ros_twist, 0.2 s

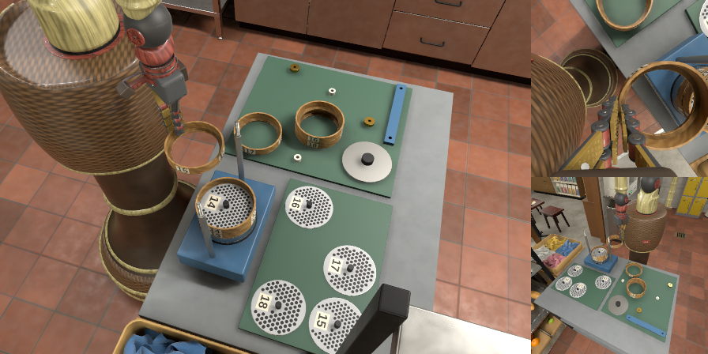R 213 -206 199, 0 0 -100, 52 -85 0, 2. Base. Camera 329 -854 959, 7 54 -84, 99 -14 0

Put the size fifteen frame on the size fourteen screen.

twist: {linear: {x: -0.017, y: -0.079, z: 0.031}, angular: {x: 0.01, y: 0.00, z: 0.01}}
gripper: {position: 0.000}
cmd_vel: {linear: {x: 0.000, y: 0.000}, angular: {z: 0.00}}
